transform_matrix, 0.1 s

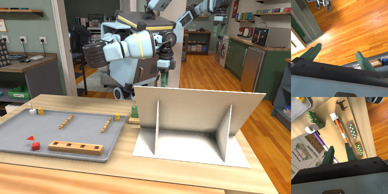R 410 -268 1044, 0 0 -100, -36 93 0, 35. L 347 430 1230, 0 0 -100, 0 100 0, 110. Base. Camera 918 -953 1339, -62 67 -40, 73 68 1
right matrix: -0.933 -0.359 0.004 0.410 -0.359 0.933 0.004 -0.268 -0.005 0.002 -1.000 1.044; gripper: 0.035
left matrix: -1.000 -0.001 -0.001 0.347 -0.001 1.000 -0.001 0.430 0.001 -0.001 -1.000 1.230; gripper: 0.110
base: 0.000 0.000 0.000

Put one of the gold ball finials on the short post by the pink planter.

right matrix: -0.989 -0.148 0.002 0.383 -0.148 0.989 0.005 -0.308 -0.003 0.004 -1.000 1.059
left matrix: -1.000 -0.001 -0.001 0.347 -0.001 1.000 0.000 0.430 0.001 0.000 -1.000 1.230
